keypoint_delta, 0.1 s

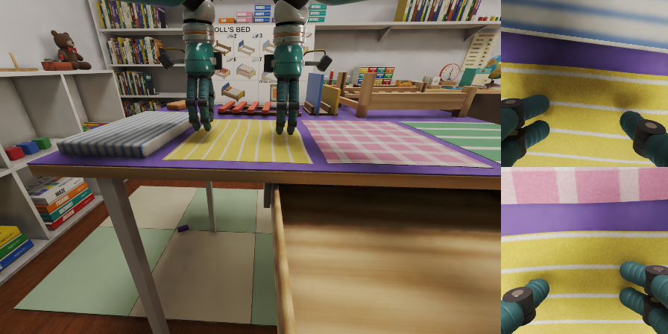R 74 110 456, 1 100 0, -6 0 -100, 56, tips 0 -37 145, 12 36 147, -12 36 147. L -100 106 467, -1 100 0, 5 0 100, 56, tips 0 37 146, 12 -36 147, -12 -36 147. Base. Head 3 26. Camera 922, 0 43 90, 100 0 0

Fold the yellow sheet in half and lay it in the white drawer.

R500506500500500500500500500t500500500i500500500m500500500 L500506500499500500501500500t500500500i500500500m500500500 B500500500 E499500
